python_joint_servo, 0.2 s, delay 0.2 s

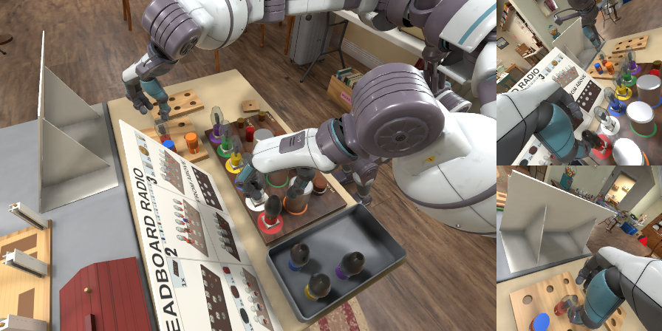R joints 127 2 -78 51 46 -101 88, 988 34 148, -1 0 -100, 68 -73 -1, 47, tips 22 24 153, 30 91 154, 6 92 154. L joints 90 56 -27 100 74 -87 0, 783 383 166, 0 0 -100, -88 47 0, 48, tips 21 -24 153, 30 -92 154, 6 -92 155. Torso joints 282. Camera 921 612 562, -21 -59 -78, -95 33 1
right.servo_j([2.210, 0.043, -1.360, 0.894, 0.795, -1.765, 1.538])
right.gripper.move(0.047)
right.move_thumb(0.022, 0.024, 0.153)
right.move_index(0.030, 0.091, 0.154)
right.move_middle(0.006, 0.092, 0.154)
left.servo_j([1.577, 0.980, -0.466, 1.743, 1.287, -1.516, -0.003])
left.gripper.move(0.048)
left.move_thumb(0.021, -0.024, 0.153)
left.move_index(0.030, -0.092, 0.154)
left.move_middle(0.006, -0.092, 0.155)
torso.move(0.282)

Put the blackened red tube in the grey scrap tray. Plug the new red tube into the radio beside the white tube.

right.servo_j([2.186, 0.047, -1.366, 0.905, 0.778, -1.752, 1.549])
left.servo_j([1.539, 0.988, -0.464, 1.757, 1.274, -1.486, 0.004])
left.gripper.move(0.047)
